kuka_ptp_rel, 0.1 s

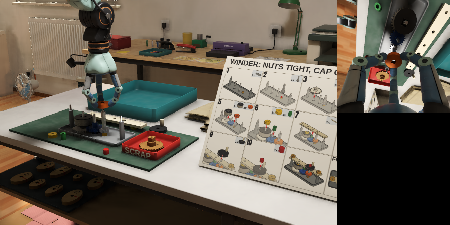R joints 4 31 101 1 40 5, 490 -37 120, 1 0 -100, 98 -18 1, 35, tips 0 -26 146, 22 12 147, -22 12 147. Torso joints 276. Base. Camera -369 -826 460, 80 52 -31, 54 -84 -1

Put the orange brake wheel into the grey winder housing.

PTP_REL {A1 -0.02, A2 0.36, A3 -0.32, A4 -0.13, A5 0.27, A6 0.11}
GRIP(20.2)
